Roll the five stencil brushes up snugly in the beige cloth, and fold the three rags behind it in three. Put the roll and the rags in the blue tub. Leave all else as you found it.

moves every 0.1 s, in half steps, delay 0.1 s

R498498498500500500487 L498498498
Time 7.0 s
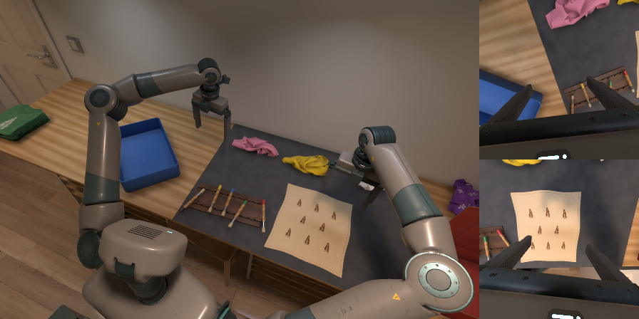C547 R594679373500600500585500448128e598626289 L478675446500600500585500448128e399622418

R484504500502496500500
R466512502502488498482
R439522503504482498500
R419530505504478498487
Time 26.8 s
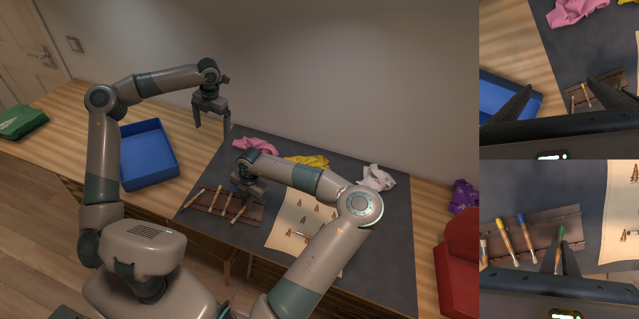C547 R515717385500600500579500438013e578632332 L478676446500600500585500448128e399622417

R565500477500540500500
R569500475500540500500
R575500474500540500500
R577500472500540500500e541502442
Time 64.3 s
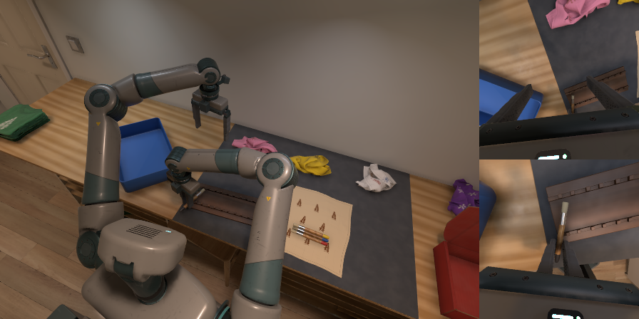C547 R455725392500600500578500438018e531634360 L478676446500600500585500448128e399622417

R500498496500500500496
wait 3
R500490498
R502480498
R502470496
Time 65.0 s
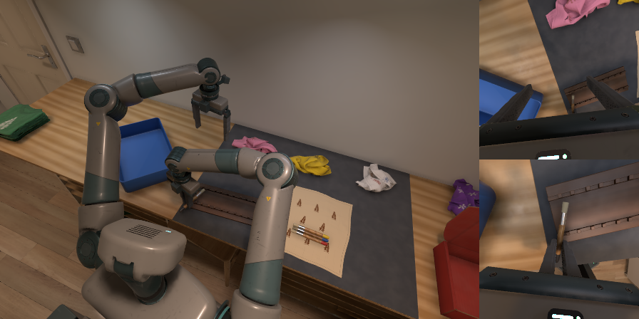C547 R455725392500600499578499438013e530634360 L478676446500600500585500448128e399622417

R502464496
R502462496
R507466495502502500500
R517476492504510502500
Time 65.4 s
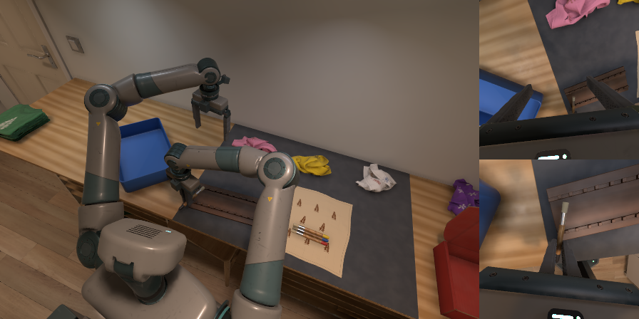C547 R456720392500600500578499438013e531632359 L478676446500600500585500448128e399622417

R529486489508518503500e531476477
R544492487510524503500
R554494484512526503500
R562496483512528503500
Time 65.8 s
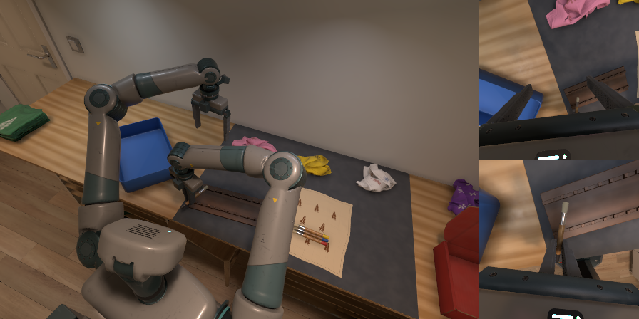C547 R460717391499600503573503432013e535628355 L478676446500600500585500448128e399622417

R569496479510528503500
R577496478510528501500
R581496477510528501500e566474451
R587498475512528501500e568474445
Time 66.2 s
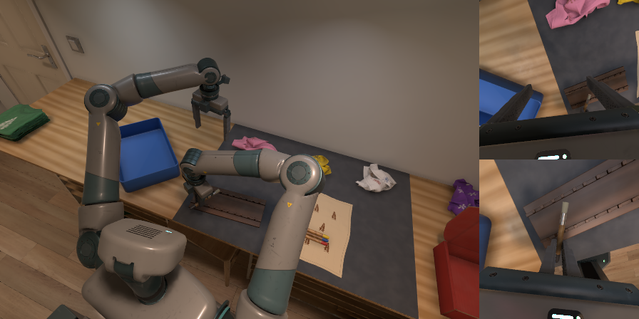C547 R470716388498600509562508422013e545624349 L478676446500600500585500448128e399622417

R591496474512528503500e571478441
R596496472512528503500e575482436
R600496473510528503500e578486434
R602498471510528501500
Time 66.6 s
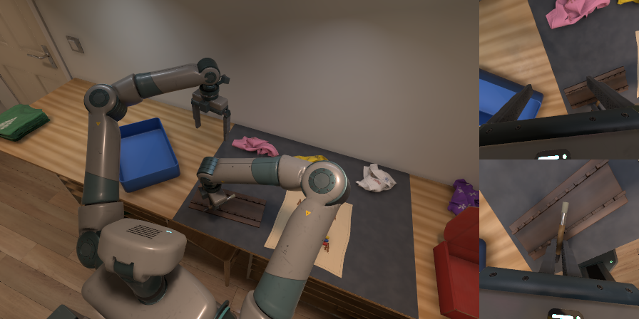C547 R485716385499599516549515414013e557619339 L478675446500600500585500448128e399622418

R604498471510528501500
R606498469512528501500
R608496470512530501500
R608496468512530503500e576504414
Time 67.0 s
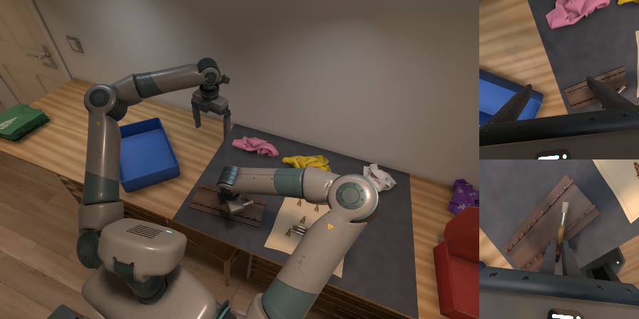C547 R501716381501598522534521408013e569618327 L478676446500600500585500448128e399622418

R608496468510528503500e572508411
R608498470510528503500e570512409
R608496470510528501500
R606498471510530501500
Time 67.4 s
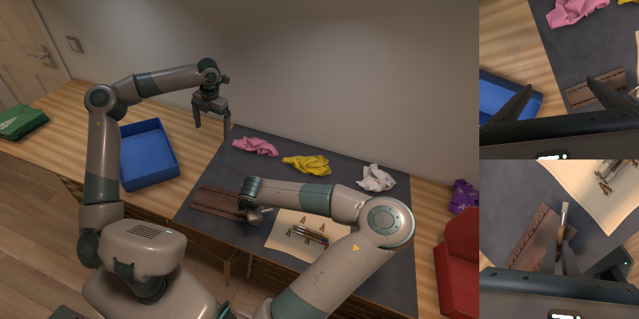C547 R519716376502596528519527406013e582619313 L478676446500600500585500448128e399622418

R604496471512528501500
R602498471512528501500e556528410
R600496473512528501500e550528411
R595496474512528501500e543528416
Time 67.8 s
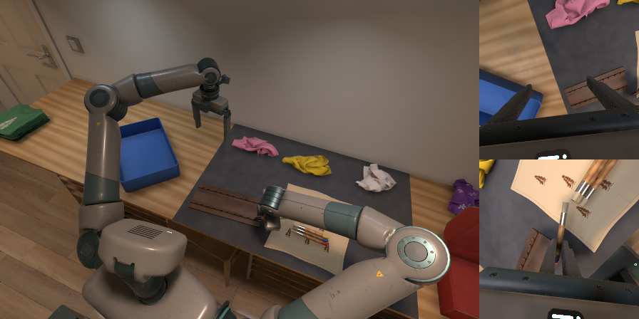C547 R536715372506594533503533406013e592623298 L478675446500600500585500448128e399622418

R591498476510530501500e541530422
R585498477510530501500e538532426
R581498477510530501500e534532429
R575496480512528501500e527532435
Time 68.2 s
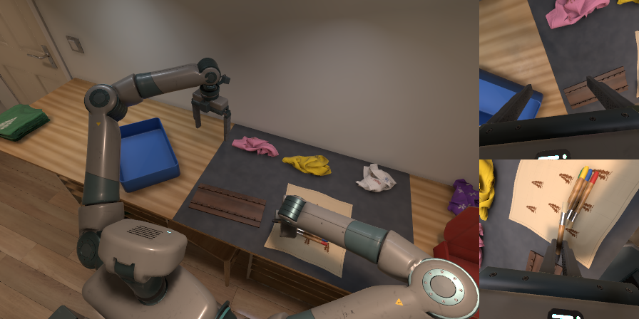C547 R551715368510592538488539409013e599627284 L478675446500600500585500448128e399622418

R568496481512528501500e525530440
R560496482512528501500e520526450
R552498486510528501500e516520460
R537502490508520501500
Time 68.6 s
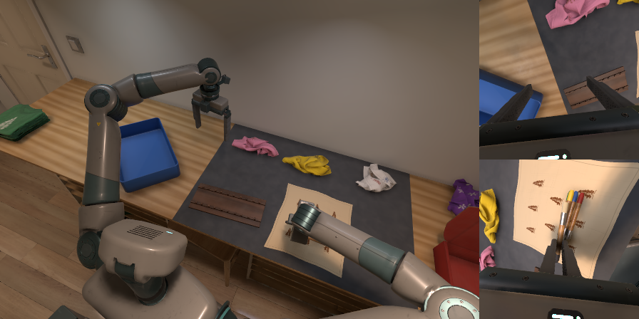C547 R563715366515590542473544414013e604632273 L478675446500600500585500448128e399622418

R523508494
R512514497
R506520497
R504522498
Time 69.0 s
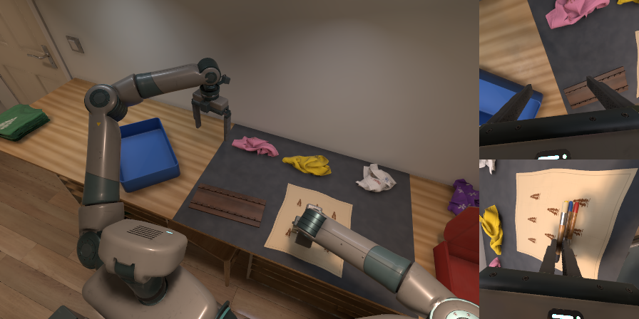C547 R568716365519588543466547419013e605635270 L478675446500600500585500448128e399622418

R504526498e513528507
R504526498e517536506
R504524498e517538506
R502520496
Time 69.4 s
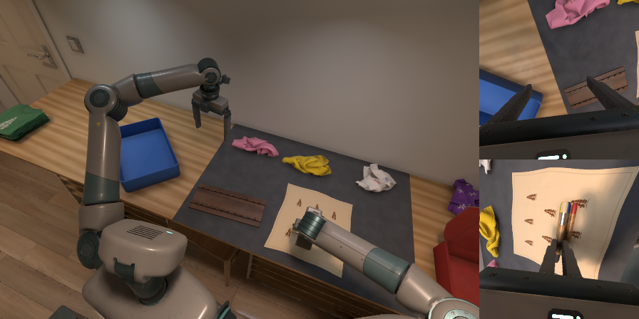C547 R569720365519588543466547419013e607639271 L478675446500600500585500448128e399622418

R502516498
R500510498
hold
hold
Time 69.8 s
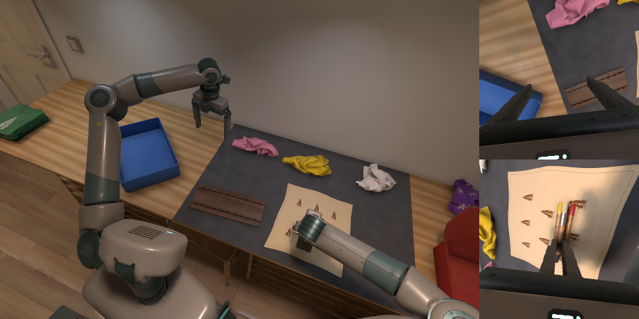C547 R570724364519588543466547419013e608642271 L478675446500600500585500448128e399622418

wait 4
R496498500
hold
hold
hold
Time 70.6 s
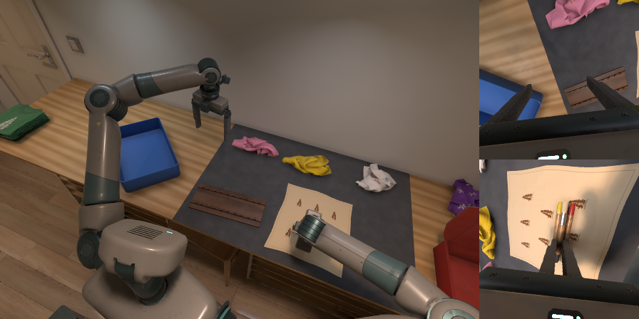C547 R570724364519588543466547419013e609642271 L478675446500600500585500448128e399622418

R498498500
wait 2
R498498500500500500510
R498498498500500500505
hold
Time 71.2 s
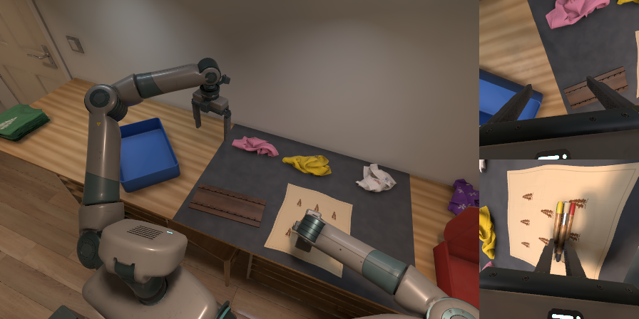C547 R569724365519588543466547419023e609642272 L478675446500600500585500448128e399622418

hold
hold
hold
R498490498 L508502485500510500493
